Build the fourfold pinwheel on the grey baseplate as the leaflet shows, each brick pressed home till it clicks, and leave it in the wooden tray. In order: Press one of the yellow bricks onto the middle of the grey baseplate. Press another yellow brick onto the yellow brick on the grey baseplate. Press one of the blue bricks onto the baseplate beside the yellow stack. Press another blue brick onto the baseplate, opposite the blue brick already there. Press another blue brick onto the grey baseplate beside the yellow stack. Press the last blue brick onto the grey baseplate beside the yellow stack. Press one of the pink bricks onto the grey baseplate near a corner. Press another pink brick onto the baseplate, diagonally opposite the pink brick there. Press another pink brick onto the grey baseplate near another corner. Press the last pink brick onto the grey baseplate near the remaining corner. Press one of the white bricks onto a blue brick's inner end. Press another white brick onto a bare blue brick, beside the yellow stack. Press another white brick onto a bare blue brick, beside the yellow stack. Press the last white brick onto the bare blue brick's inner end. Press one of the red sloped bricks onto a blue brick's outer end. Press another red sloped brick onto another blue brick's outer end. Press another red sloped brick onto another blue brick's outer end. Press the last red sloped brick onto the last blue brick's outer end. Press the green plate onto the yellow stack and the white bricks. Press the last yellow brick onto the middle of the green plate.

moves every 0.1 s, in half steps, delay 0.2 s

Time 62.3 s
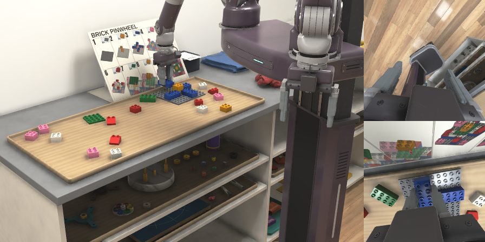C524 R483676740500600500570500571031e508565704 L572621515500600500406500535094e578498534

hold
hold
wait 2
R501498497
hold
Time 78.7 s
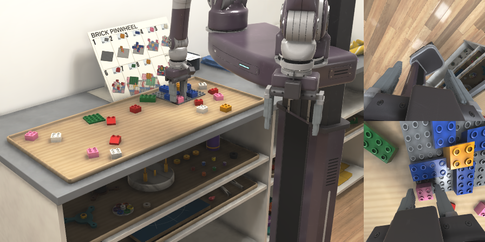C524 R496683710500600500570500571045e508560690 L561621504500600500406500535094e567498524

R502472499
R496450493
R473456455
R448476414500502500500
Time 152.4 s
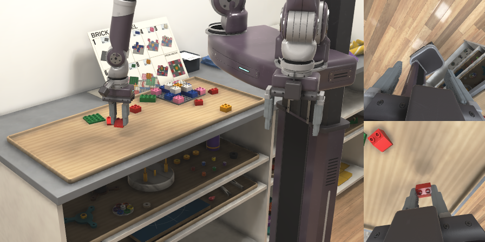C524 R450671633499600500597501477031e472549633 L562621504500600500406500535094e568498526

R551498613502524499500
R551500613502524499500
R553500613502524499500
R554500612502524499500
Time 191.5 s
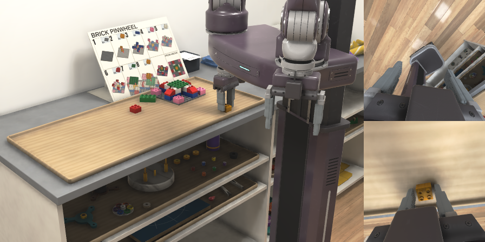C524 R541684690501600500569499573032e541557690 L562621504500600500406500535094e567497524

R500494500
R498476501
R491452505
R474432523
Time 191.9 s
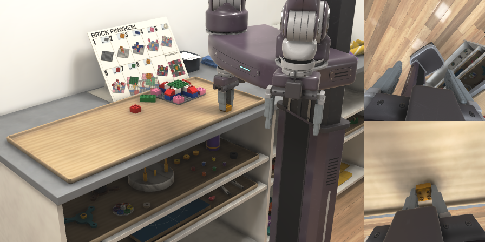C524 R541684690501600500569499573031e541557690 L562621504500600500406500535094e567497524

R453426544 Le504504511
R432444563
R421468576497500504500
R424486574
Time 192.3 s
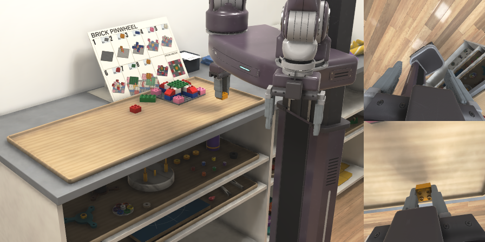C524 R536671695501600501569498572031e535544690 L562622504500600500406500535094e567498525

R434494566
R441496560
R448496551e457500542 Le501500502
R455498543
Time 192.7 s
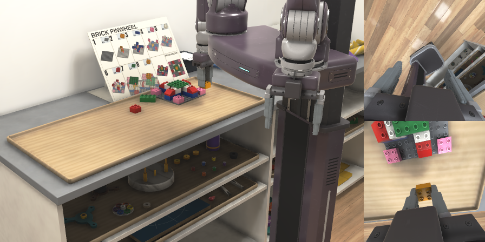C524 R521667709500600499569500572031e522540702 L562621505500600500406500535094e567498525

R458500539
R460498540
R455496543
R441500555
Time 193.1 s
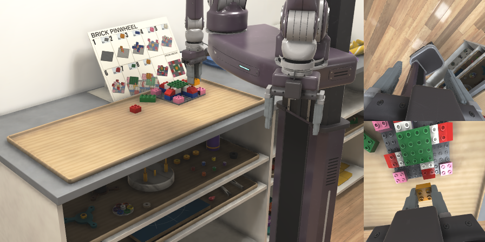C524 R511667718499600499569501572031e515541708 L562621505500600500406500535094e567498525

R438504557
R454508541
R473508522
R490504508
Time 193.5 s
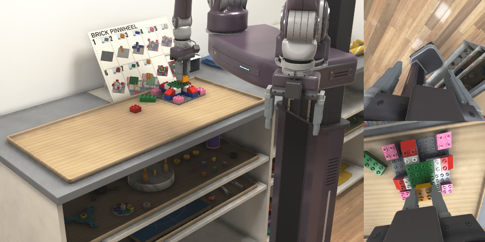C524 R499667729501600499569500572031e508545708 L562621505500600500406500535094e568498525

hold
R501498497501500502500
hold
hold
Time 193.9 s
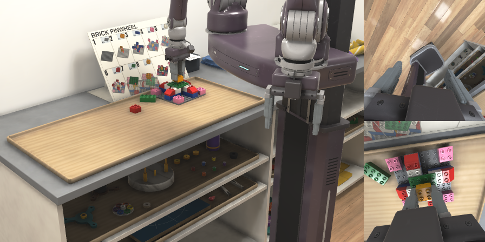C524 R496669733500600500569500572031e507547708 L562621505500600500406500535094e568498525

R501502497
R503504496
R501506497
R501506497
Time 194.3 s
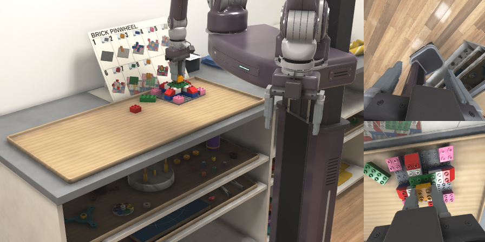C524 R496669733500600500569500573031e507548708 L562621505500600500406500535094e568498525

R500504496
R500502496
R502500499
R503500501
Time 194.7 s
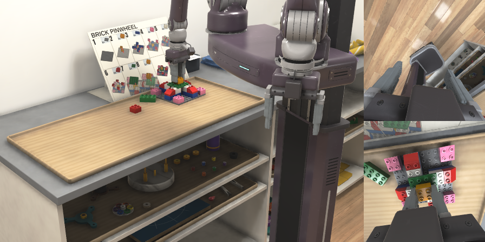C524 R496670732500600500569500572031e506549708 L562621505500600500406500535094e568498525

R500500500
R497502499
R499510498
R501516497
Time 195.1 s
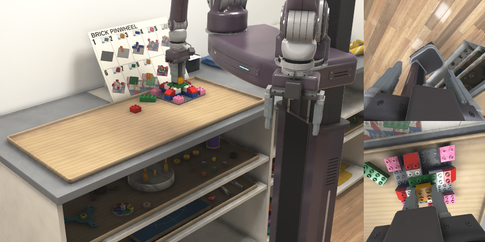C524 R496671732500600500569500573031e507549708 L562621504500600500406500535094e568498525

R501510497
R501502497
R501500497
hold
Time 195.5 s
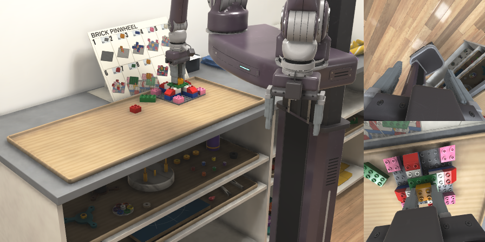C524 R496671732500600500569500572031e506550708 L562621504500600500406500535094e567498525

hold
R501500497500500500540
hold
R500498500
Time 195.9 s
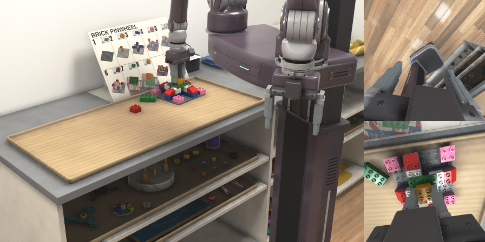C524 R496671732500600500569500573031e506550708 L562621505500600500406500535094e568498525

hold
R501494497
R501474497
R501450497
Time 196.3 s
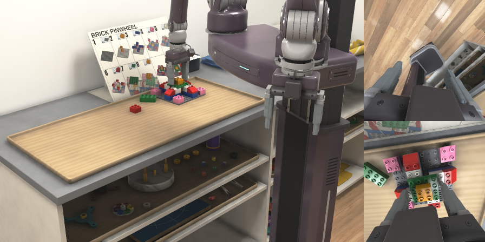C524 R496672732500600500569500572071e506550708 L562621505500600500406500535094e568498526

R505422488
R509402475
R515402460
R519414451
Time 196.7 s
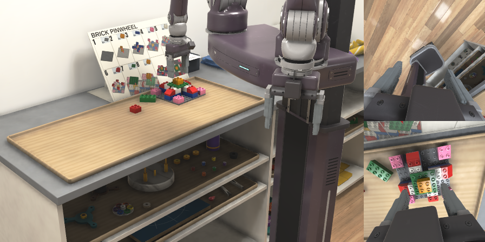C524 R496662731500600500569500572071e507540706 L562621505500600500406500535094e568498525

R517438456
R512460468
R506482483
hold
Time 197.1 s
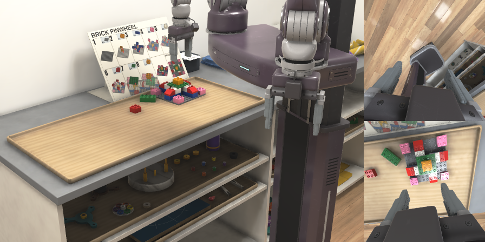C524 R500644723499600501569500572071e511523697 L562621504500600500406500535094e567498525

hold
hold
hold
hold
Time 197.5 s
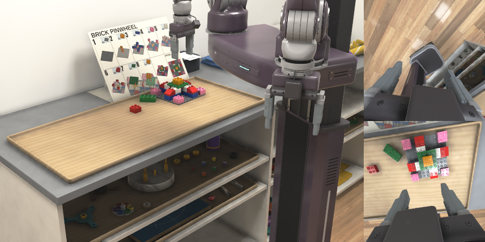C524 R501642721500600500569500572071e512521695 L562621505500600500406500535094e568498525

hold
hold
hold
hold
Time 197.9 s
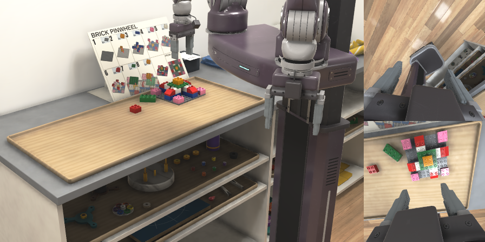C524 R501642721500600500569500572071e512521695 L562621505500600500406500535094e568498525

hold
hold
hold
hold
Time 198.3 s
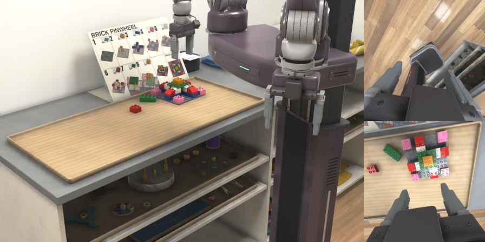C524 R501642721500600500569500572071e512521695 L562621505500600500406500535094e567498525

done
